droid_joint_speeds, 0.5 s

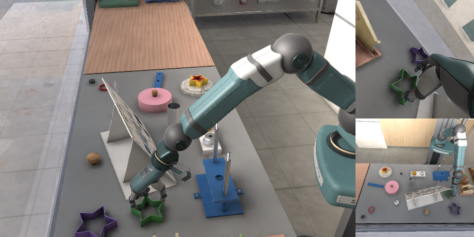R joints -24 42 90 16 -4, 635 273 68, -7 -8 -99, 88 46 -9, 46, tips 15 5 124, 15 88 125, 6 44 74. Torso joints 590. Base. Camera 387 964 873, 18 -80 -57, -98 -22 -1

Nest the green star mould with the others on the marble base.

[0.00, 0.09, 0.01, -0.10, 0.00, 0.52, 0.000, 0.000, 0.000, 0.000, 0.000, 0.000, 0.000, 0.000, 0.000, 0.000, 0.000, 0.000, 0.000]
